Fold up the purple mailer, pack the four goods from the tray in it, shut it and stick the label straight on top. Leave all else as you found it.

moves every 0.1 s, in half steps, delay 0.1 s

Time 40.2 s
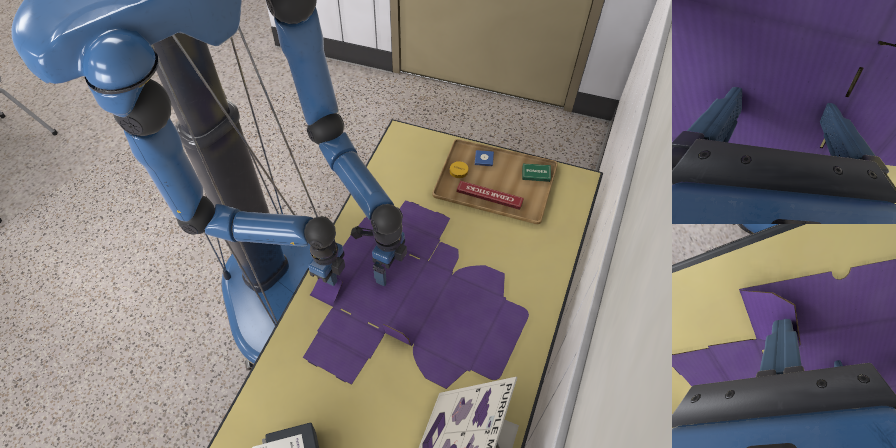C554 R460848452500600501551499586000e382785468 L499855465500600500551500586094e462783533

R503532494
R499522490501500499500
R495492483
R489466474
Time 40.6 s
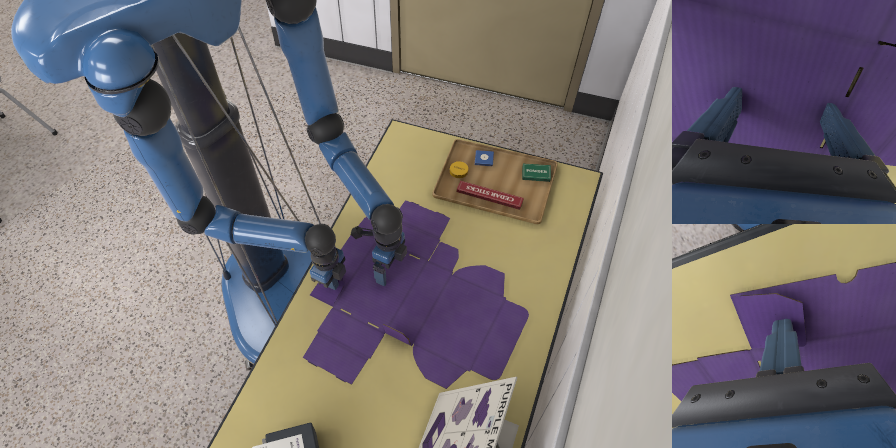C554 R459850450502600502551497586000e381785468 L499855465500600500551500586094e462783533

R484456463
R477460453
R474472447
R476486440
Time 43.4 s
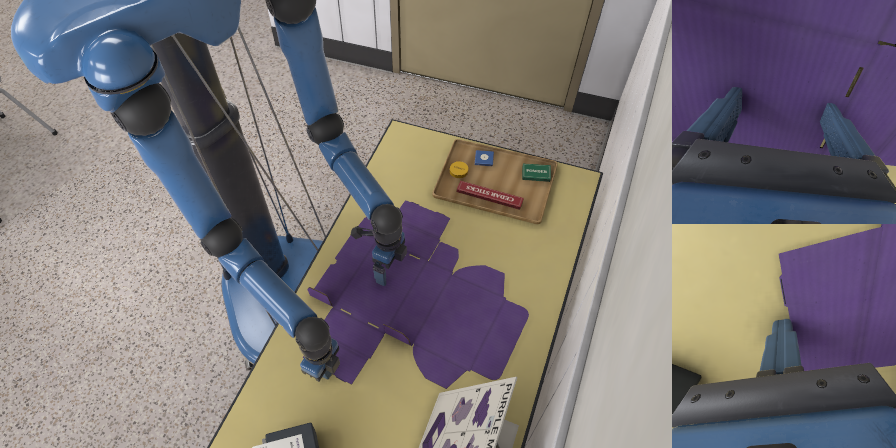C554 R455855390500600499551501586000e402780447 L499855465500600500551500586094e462783533

R507492504
R508484506
R508478509
R513470513
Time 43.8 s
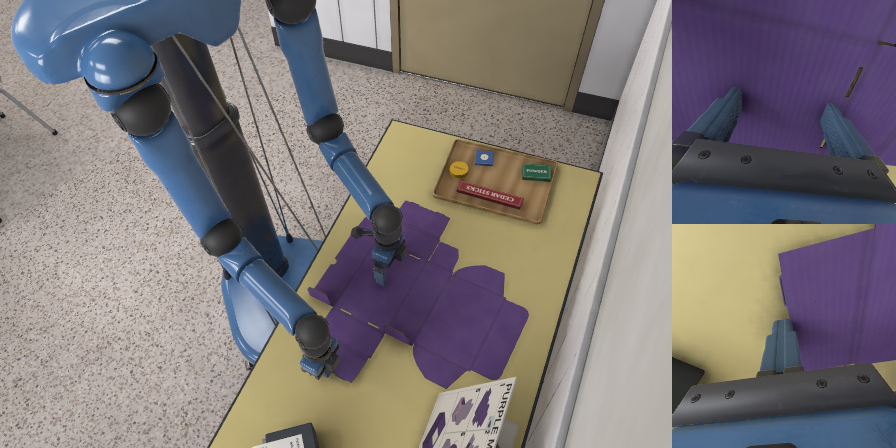C554 R455851390500600499551501586000e402781448 L499855465500600500551500586094e462783533

R515464519
R521462527
R526462539
R535468550
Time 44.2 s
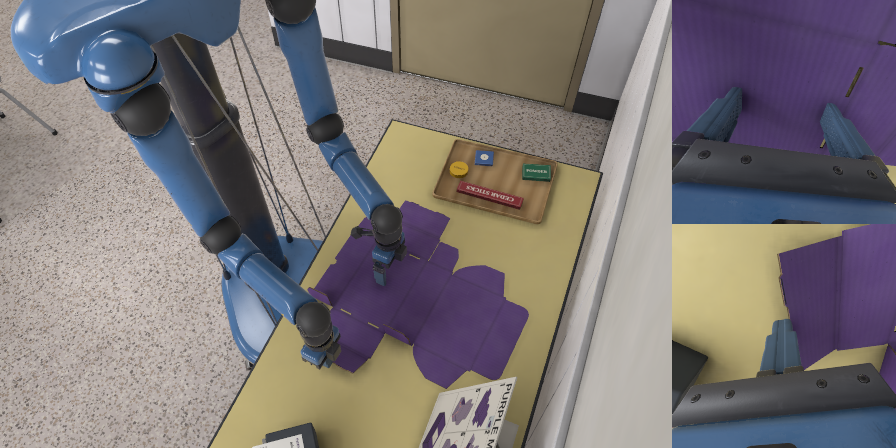C554 R458842395500600499551501586000e401781450 L499855465500600500551500586094e462783533

R537478559
R539494563
R539502560
R536512554
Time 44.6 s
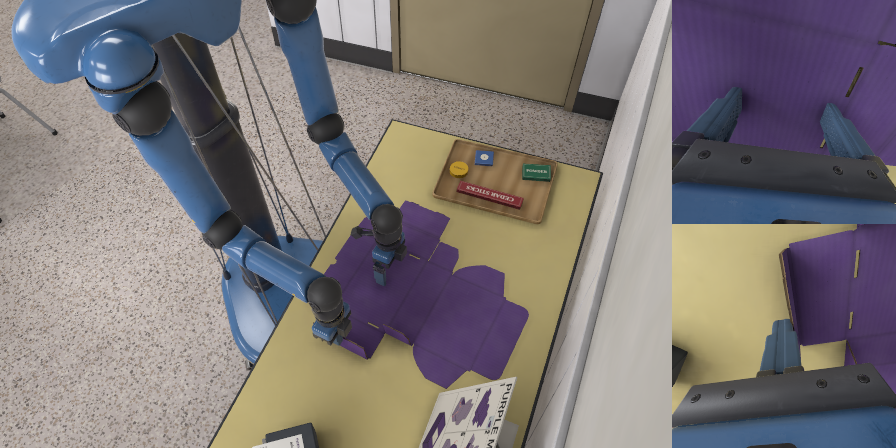C554 R466838408500600499551500586000e401782454 L499855465500600500551500586094e462783533

R529518544
R511500511504500499500
R490478476506500497500
R473478443506500497500
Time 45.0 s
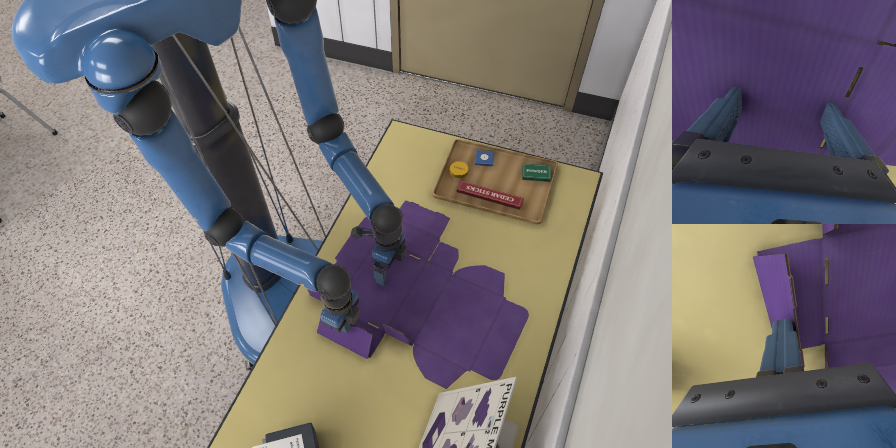C554 R468837411501600501551498586000e401782455 L499855465500600500551500586094e462783533

R460492424
R459516420504500499500
R463540427507500496500
R477560450514500492500
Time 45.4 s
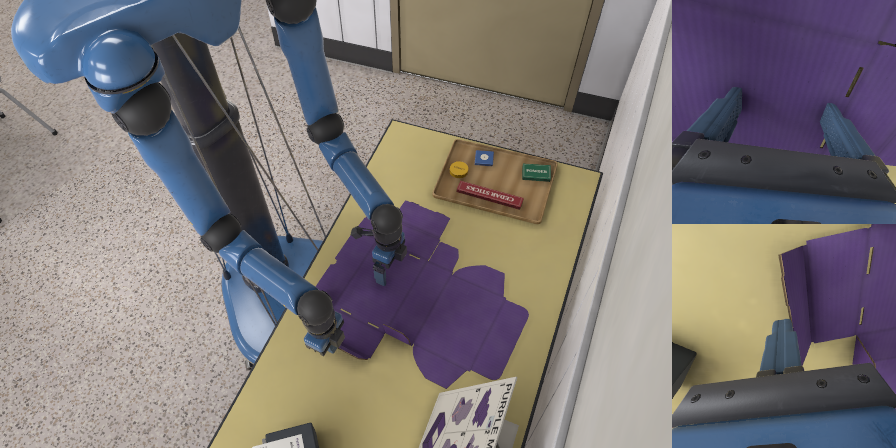C554 R458840395504600506551493586000e401781449 L499855465500600500551500586094e462783533

R489564474519500490500
R497540489513500493500
R501514496
hold
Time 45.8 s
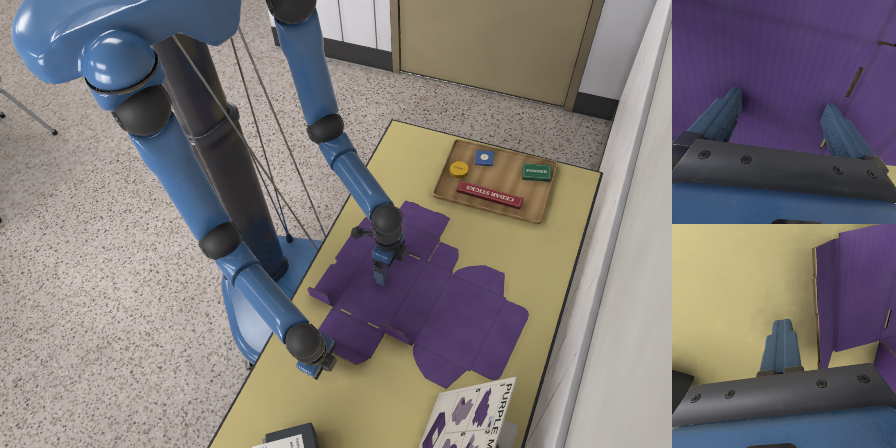C554 R457848392509598515550482585000e402780444 L499855465500600500551500586094e462783533

hold
hold
R514522514511500495500
R526538533520500489500
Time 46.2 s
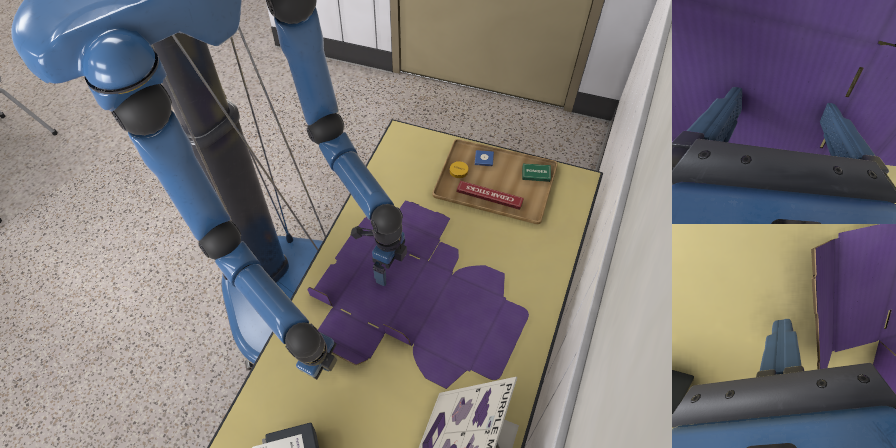C554 R457850394511598518550479584000e402780444 L499855465500600500551500586094e462783533

R530534540510500493500
R529522541494500503500
R525516540484500510500
R521512530480500511500
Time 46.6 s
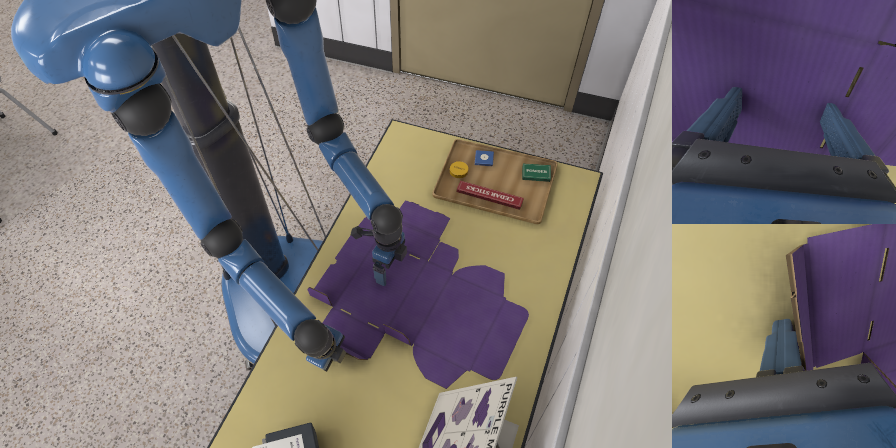C554 R463855403511598517550480584000e402781448 L499855465500600500551500586094e462783533

R517510520483500511500
R513508513489500508500
R508500506497500503500
R507492504506500497500
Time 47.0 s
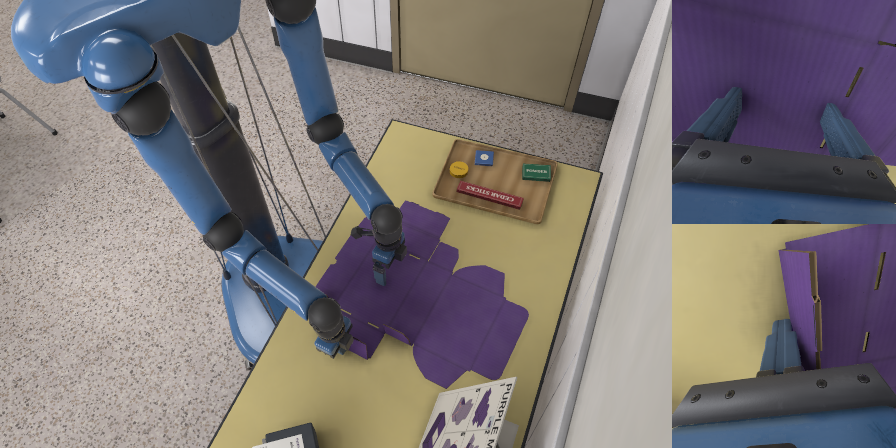C554 R465855406505600507551492586000e402781452 L499855465500600500551500586094e462783533

R507486504514500492500
R508482506521500488500
R510476510527500485500
R513472513530498485500
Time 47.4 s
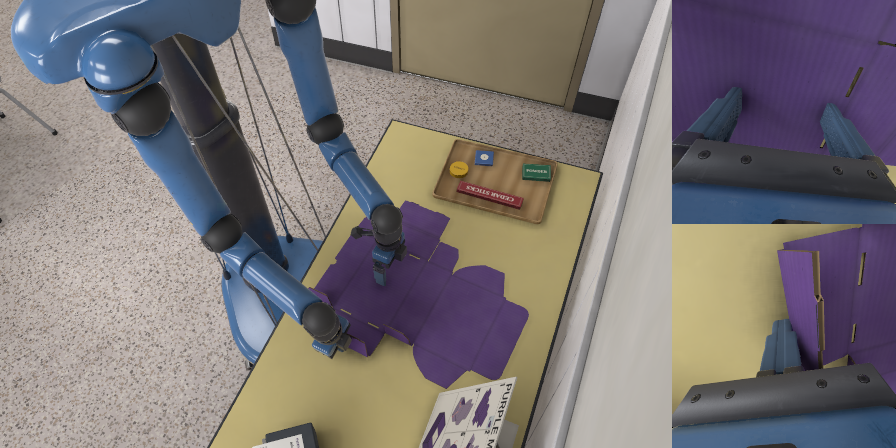C554 R465850407513597520550477583000e401781450 L499855465500600500551500586094e462783533

R515472519531498484500
R519470526530500482500
R524470533529500483500
R526474539526498486500
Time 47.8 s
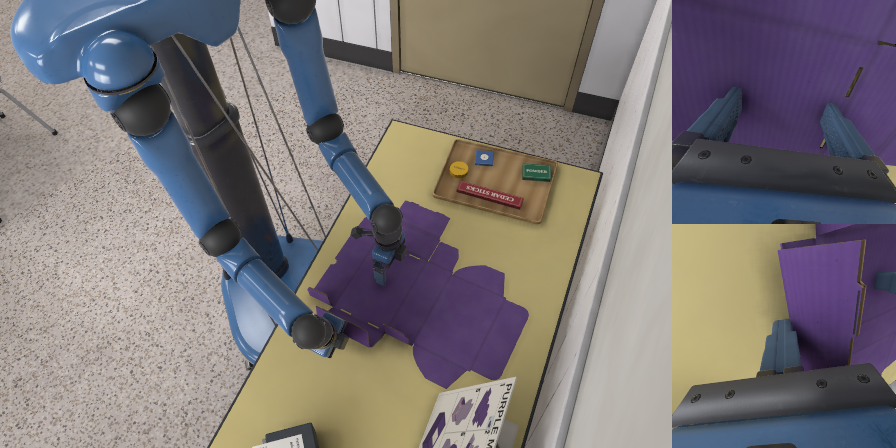C554 R468842411524589539545454576000e401780447 L499855465500600500551500586094e462783533

R530478543
R532478544506500497500
R532486547
R530494546
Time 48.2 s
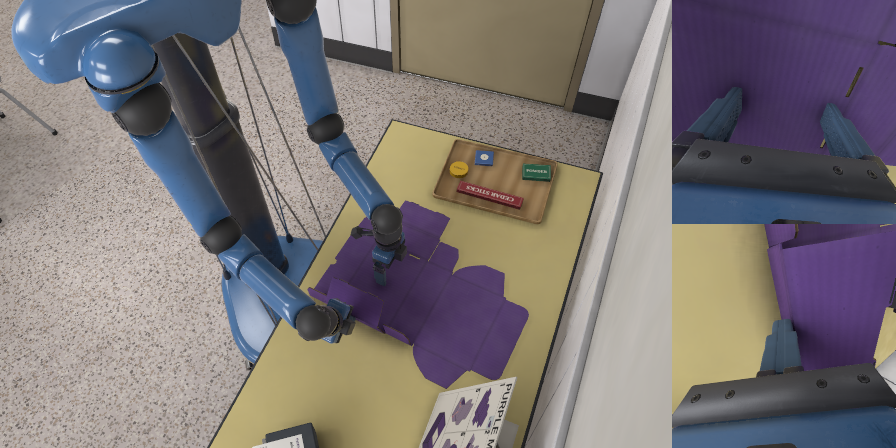C554 R474838422527585545543448574000e401781450 L499855465500600500551500586094e462783533

R528502540
R519508526
R490506476
R460506424
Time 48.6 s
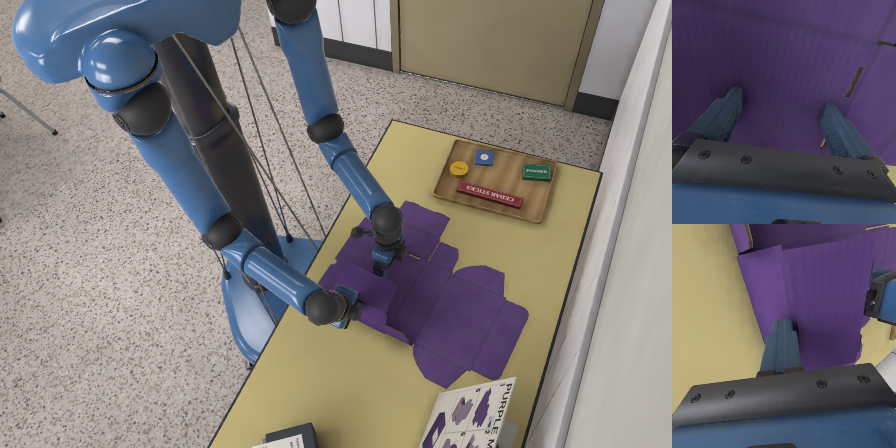C554 R476838425527585545543448573000e401781451 L499855465500600500551500586094e462783533

R448512400
R451516406
R471512442
R493506479
